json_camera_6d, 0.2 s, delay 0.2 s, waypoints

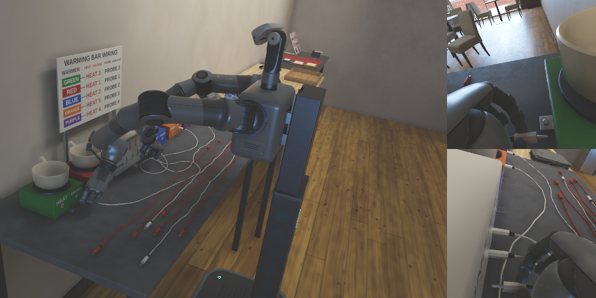R -347 42 1723, -43 77 47, 65 -10 76, 0, tips 16 34 107, 25 54 109, 6 46 63, -14 44 56. L -494 189 1369, -46 79 40, -2 -47 88, 0, tips 16 -35 107, 25 -55 109, 6 -46 63, -14 -43 57. Base. Camera 827, 13 -90 -41
{"right": {"position": [-0.347, 0.042, 1.723], "rotation": [-0.628, -0.633, 0.454, 0.647, -0.101, 0.755], "gripper": 0.000, "thumb": [0.016, 0.034, 0.107], "index": [0.025, 0.054, 0.109], "middle": [0.006, 0.046, 0.063], "ring": [-0.014, 0.044, 0.056]}, "left": {"position": [-0.494, 0.189, 1.369], "rotation": [-0.888, -0.397, -0.233, -0.024, -0.465, 0.885], "gripper": 0.000, "thumb": [0.016, -0.035, 0.107], "index": [0.025, -0.055, 0.109], "middle": [0.006, -0.046, 0.063], "ring": [-0.014, -0.043, 0.057]}, "base": [0.000, 0.000, 0.000]}

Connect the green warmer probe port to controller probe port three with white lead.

{"right": {"position": [-0.354, 0.040, 1.724], "rotation": [-0.628, -0.634, 0.451, 0.645, -0.099, 0.758], "gripper": 0.000, "thumb": [0.021, 0.046, 0.102], "index": [0.023, 0.042, 0.101], "middle": [0.006, 0.045, 0.064], "ring": [-0.013, 0.043, 0.057]}, "left": {"position": [-0.499, 0.187, 1.370], "rotation": [-0.887, -0.399, -0.234, -0.024, -0.466, 0.884], "gripper": 0.001, "thumb": [0.020, -0.047, 0.102], "index": [0.024, -0.044, 0.102], "middle": [0.006, -0.046, 0.063], "ring": [-0.013, -0.043, 0.057]}, "base": [0.000, 0.000, -0.001]}
